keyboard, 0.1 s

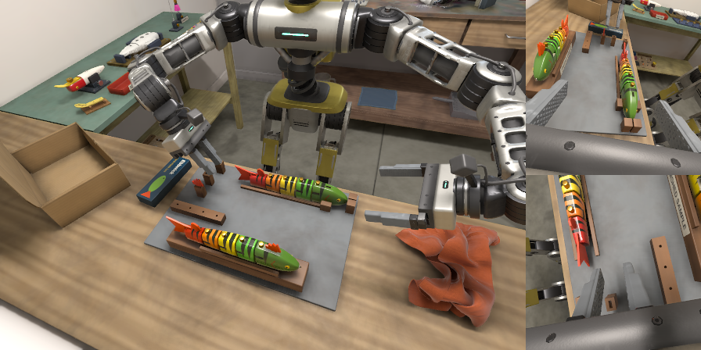R -159 482 499, 46 87 -18, -36 0 -93, 26. L 190 430 347, -82 38 42, 46 0 89, 110. Base. Camera 595, -5 72 69, 100 7 0

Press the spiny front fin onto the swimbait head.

R> a14 f2 s2
